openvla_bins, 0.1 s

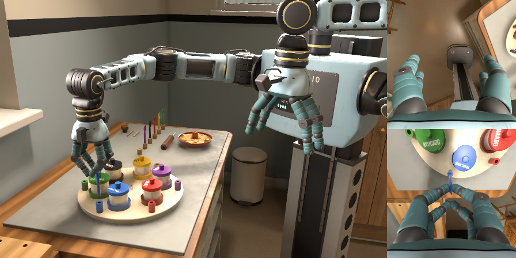R -253 101 881, -1 94 34, 98 8 -19, 0, tips 19 -9 131, 19 6 131, -19 4 130, -19 -7 130. L 172 12 666, -2 94 33, -67 -25 69, 112, tips 19 66 131, 19 -66 131, -19 -66 131, -19 66 131. Base. Camera 561, 2 -94 -33

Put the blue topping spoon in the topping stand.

128 129 128 128 128 128 0 128 128 128 128 128 128 128 128 128 128 128 128 128 128 128 128 128 128 255 128 128 128 128 128 128 128 128 128 128 128 128 128 128 128
